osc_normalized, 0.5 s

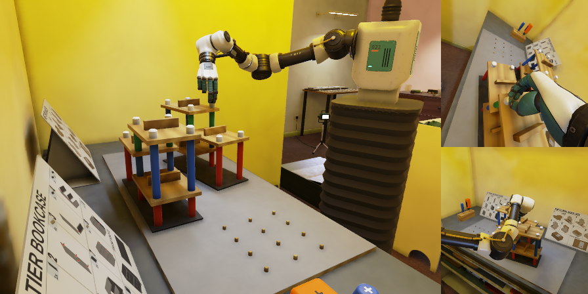R 446 -504 290, 1 -1 -100, 76 65 0, 3, tips 15 40 123, 23 57 125, 6 59 124, -10 41 64, -21 39 58. Base. Camera 1352 179 450, -78 -55 -30, -58 82 1

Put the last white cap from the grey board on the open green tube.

[0.018, 0.012, 0.050, 0.004, 0.002, 0.000, 0.47, -0.001, -0.046, -0.002, 0.000, 0.028, 0.003, -0.001, 0.026, -0.001, 0.000, 0.000, 0.000, -0.003, -0.001, 0.010, 0.000, 0.000, 0.000]
